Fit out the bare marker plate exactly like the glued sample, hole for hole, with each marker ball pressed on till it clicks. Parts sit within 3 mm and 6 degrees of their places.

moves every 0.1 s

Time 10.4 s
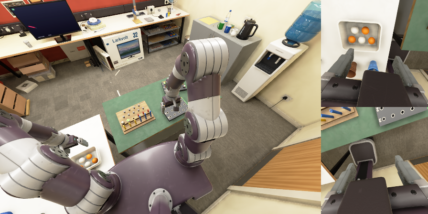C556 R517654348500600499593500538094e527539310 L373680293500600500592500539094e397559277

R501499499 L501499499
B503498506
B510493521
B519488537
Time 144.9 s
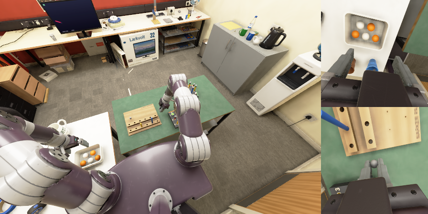C556 R500714384470595490469500595017e524601356 L373682293500600500592500539094e399562276

R479475473499516501500
R478477471499516501500
R478478470499517500500
R478479470499517500500
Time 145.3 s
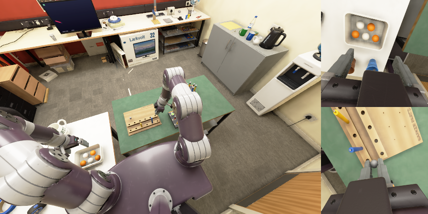C556 R491704371469595498494500600017e517587349 L373682293500600500592500539094e399562276

R479482472499515500500
R481485474499513501500
R486491479499511501500
R491496485499507500500
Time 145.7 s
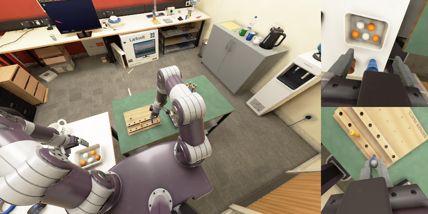C556 R484699362469595503513501599017e511579340 L373682293500600500592500539094e399562276

R496499492499503500500
R499500497
hold
hold
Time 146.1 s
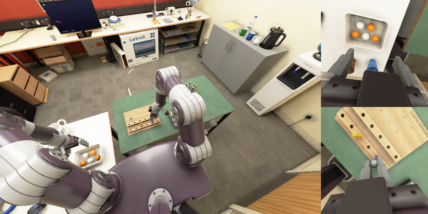C556 R483699360469595503515502599017e510579339 L373682293500600500592500539094e399562276

R503501499
R504502499501500501500
R503502499
R502501499
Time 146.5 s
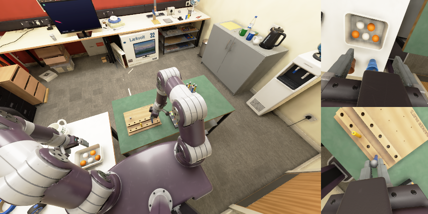C556 R484700360468595504514501599017e511580339 L373682293500600500592500539094e399562276

hold
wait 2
R501501500
R502503500
R501504500
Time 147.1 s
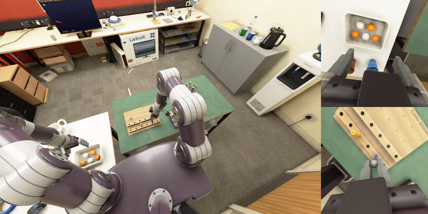C556 R484701360468595503515501599017e511581339 L373682293500600500592500539094e399562276

R501505500e497504505 Le501500500
R501506499
R501507499
R501505498500501499500
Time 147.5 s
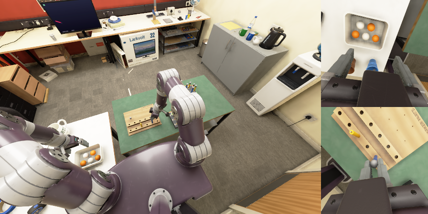C556 R484703361467594504515501599017e510583340 L373682293500600500592500539094e399562276

R502505498
hold
hold
R501498499
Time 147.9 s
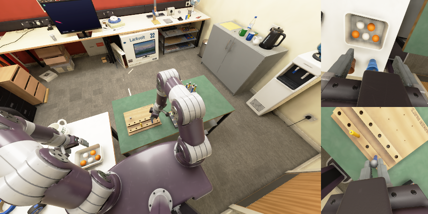C555 R484703361468595504515501599017e510583341 L373682294500600500592500539094e399562277

R501490499
R501478499
R503468499
R512461500
